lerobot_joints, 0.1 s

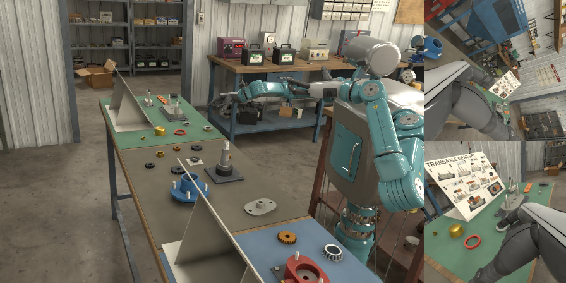R joints 55 69 -43 115 26 -70 128, 604 -395 128, 70 31 -64, 41 -91 0, 72, tips 15 -12 123, 15 106 124, 6 44 75. L joints 71 52 -16 143 75 -62 149, 396 96 413, 10 -98 17, -92 -2 39, 96, tips 15 12 123, 21 -106 124, 4 -106 125. Torso joints 260. Base. Camera 891 1153 657, -17 -90 -40, -99 16 6
{"right_j1.pos": 54.5, "right_j2.pos": 68.8, "right_j3.pos": -42.7, "right_j4.pos": 115.1, "right_j5.pos": 26.2, "right_j6.pos": -70.0, "right_j7.pos": 127.7, "right_grip.pos": 75, "right_thumb_x.pos": 15.1, "right_thumb_y.pos": -12.2, "right_thumb_z.pos": 123.0, "right_index_x.pos": 15.5, "right_index_y.pos": 105.6, "right_index_z.pos": 123.8, "right_middle_x.pos": 6.1, "right_middle_y.pos": 43.7, "right_middle_z.pos": 74.6, "left_j1.pos": 70.6, "left_j2.pos": 52.0, "left_j3.pos": -15.6, "left_j4.pos": 142.9, "left_j5.pos": 74.8, "left_j6.pos": -62.0, "left_j7.pos": 148.6, "left_grip.pos": 100, "left_thumb_x.pos": 15.1, "left_thumb_y.pos": 11.9, "left_thumb_z.pos": 123.1, "left_index_x.pos": 21.2, "left_index_y.pos": -105.6, "left_index_z.pos": 124.3, "left_middle_x.pos": 4.1, "left_middle_y.pos": -106.2, "left_middle_z.pos": 125.3, "t1.pos": 259.6, "forward.pos": 0.0, "left.pos": 0.0, "turn_left.pos": 0.0}

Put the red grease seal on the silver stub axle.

{"right_j1.pos": 53.7, "right_j2.pos": 69.0, "right_j3.pos": -42.7, "right_j4.pos": 114.7, "right_j5.pos": 25.2, "right_j6.pos": -69.0, "right_j7.pos": 128.8, "right_grip.pos": 73, "right_thumb_x.pos": 15.1, "right_thumb_y.pos": -10.1, "right_thumb_z.pos": 123.5, "right_index_x.pos": 15.4, "right_index_y.pos": 103.6, "right_index_z.pos": 124.4, "right_middle_x.pos": 5.8, "right_middle_y.pos": 43.4, "right_middle_z.pos": 75.3, "left_j1.pos": 70.6, "left_j2.pos": 52.0, "left_j3.pos": -15.6, "left_j4.pos": 142.9, "left_j5.pos": 74.8, "left_j6.pos": -62.0, "left_j7.pos": 148.6, "left_grip.pos": 100, "left_thumb_x.pos": 15.1, "left_thumb_y.pos": 11.9, "left_thumb_z.pos": 123.1, "left_index_x.pos": 21.2, "left_index_y.pos": -105.6, "left_index_z.pos": 124.3, "left_middle_x.pos": 4.1, "left_middle_y.pos": -106.1, "left_middle_z.pos": 125.3, "t1.pos": 259.6, "forward.pos": 0.1, "left.pos": 0.0, "turn_left.pos": 0.0}
